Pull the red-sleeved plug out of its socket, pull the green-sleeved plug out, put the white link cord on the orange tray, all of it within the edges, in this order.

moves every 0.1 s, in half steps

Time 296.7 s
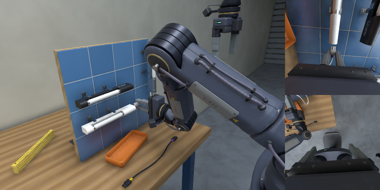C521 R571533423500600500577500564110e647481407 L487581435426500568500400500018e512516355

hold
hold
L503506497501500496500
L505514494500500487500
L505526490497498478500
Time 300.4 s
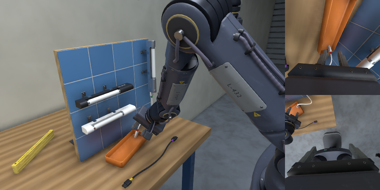C521 R571533423500600500577500564110e647481407 L488603416452570553426436518036e520501337

L515484514482514531500
L516484512482514531500
L516484512481512533500
L516484512482512531500
L517484514482514531500
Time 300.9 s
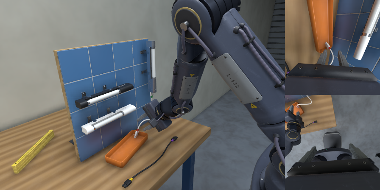C521 R571533423500600500577500564110e647481407 L491599420439563548450422539036e526498346

L517482514482512531500
L517482514482512531500
L517482514483514533500
L517482514483514533500
L517482514482512531500
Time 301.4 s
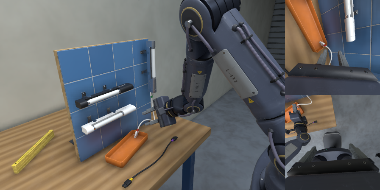C521 R571533423500600500577500564110e647481407 L496595424428551547480420557036e531498355

L517482514482512531500
L519482515480514531500
L519482515483514533500
L517482514482512531500
L517482515482512531500
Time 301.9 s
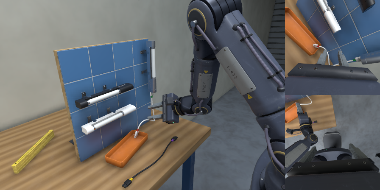C521 R571533423500600500577500564110e647481407 L500590428421537549511430571036e537499364

L519482515482512531500
L519482515482512531500
L519482513483514533500
L519480515483514533500
L519482515482514531500
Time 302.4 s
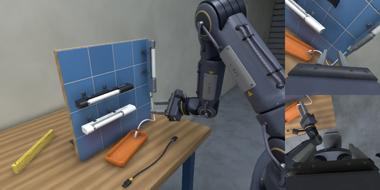C521 R571533423500600500577500564110e647481407 L505585433419521554539451578036e544500372

L520482517482512531500
L519482515482512531500
L520480517483514533500
L519482515484514530500
L521482514482514531500
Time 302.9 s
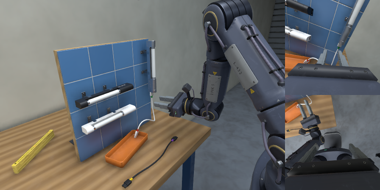C521 R571533423500600500577500564110e647481407 L510581438422508562559479578036e550502377

L521484512482512531500
L519486515486512528500
L514488510490508520500
L510490505493504513500
L504496501498502507500
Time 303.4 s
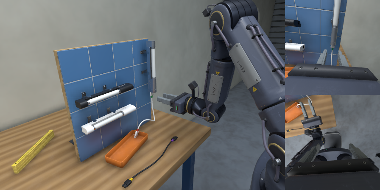C521 R571533423500600500577500564110e647481407 L514578441426500567567500574036e555502380

L502498499499502503500
hold
hold
L494500506500500500495
L482500516
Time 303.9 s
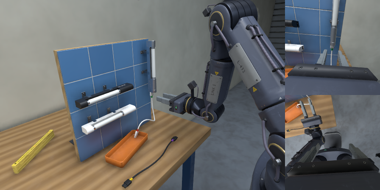C521 R571533423500600500577500564110e647481407 L513578442427500568568501573036e555503380

L470498524
L465498530
L468498531
L472498525
L480498517
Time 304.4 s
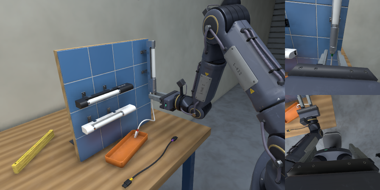C521 R571533423500600500577500564110e647481407 L504578450426500568568501574031e552505381

L488498510
hold
L500498500
L501498497502500499469
hold
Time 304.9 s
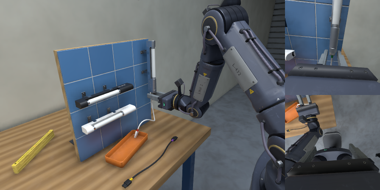C521 R571533423500600500577500564110e647481407 L503578451427500568568500573031e551506382

hold
hold
hold
hold
hold
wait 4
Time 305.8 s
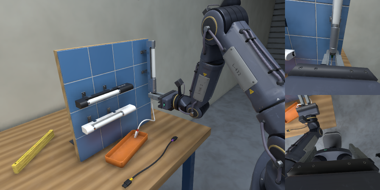C521 R571533423500600500577500564110e647481407 L503578451427500568568500573017e551506382

L500502500
L500506500
L502516499
L502526499497500499500
L501532497
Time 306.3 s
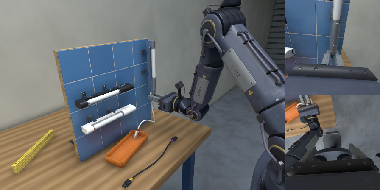C521 R571533423500600500577500564110e647481407 L503581451427500568568500573017e551508384

L502526499
L501510497
hold
L501498497
hold
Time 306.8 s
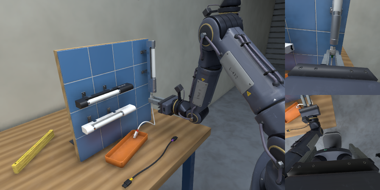C521 R571533423500600500577500564110e647481407 L503584451427500568568500573017e550510385

hold
L499498496503498497500
L494496494508496493500
L486496490517494486500
L481496485523492480500
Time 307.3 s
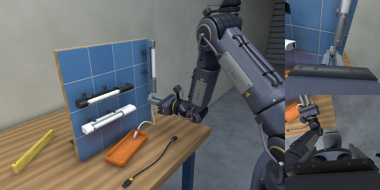C521 R571533423500600500577500564110e647481407 L501583450424500565565488575017e549510385

L478496484527492479500
L478496484527492479500
L478496482528490476500
L477498480528490476500
L477502480529490478500
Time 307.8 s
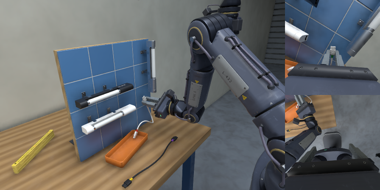C521 R571533423500600500577500564110e647481407 L494583445419500558552456573017e542510381

L479506479527490479500
L480508477529490478500
L482512476529492478500
L481518472529492478500
L482522470529490480500
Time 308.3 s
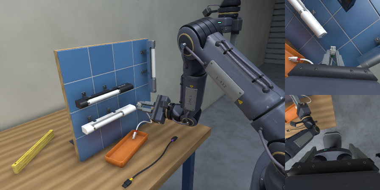C521 R571533423500600500577500564110e647481407 L488587439414503551534428561017e535513379

L481526466529490480500
L480532464529490480500
L478532457527490479500
L472530450524490478500
L464524444521490474500
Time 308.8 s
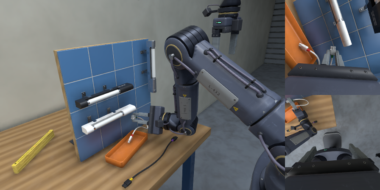C521 R571533423500600500577500564110e647481407 L482596427410509544512410542017e526518375

L461516441515490474500
L457510438509490476500
L455506437503490476500
L458506440500490475500
L465510442499488471500
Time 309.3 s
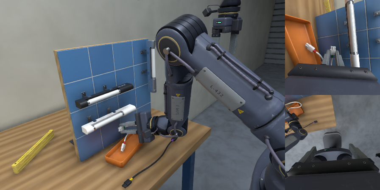C521 R571533423500600500577500564110e647481407 L471598412411525537489407536017e519511360

L476514449499484469500
L490518461497482470500
L504522472496480468500
L512526477496480468500
L515526483496480468500
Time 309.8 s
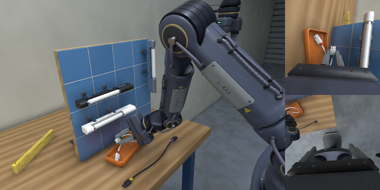C521 R571533423500600500577500564110e647481407 L469605402418555519453418533017e520505352

L514526485497480470500
L513524488501482468500
L509524489502484466500
L507522489504486465500
L506520494505490469500
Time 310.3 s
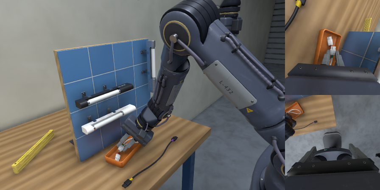C521 R571533423500600500577500564110e647481407 L471612399437577509426437523017e520504349

L505514496504492478500
L504508499502494487500
L502502499502498493500
hold
hold
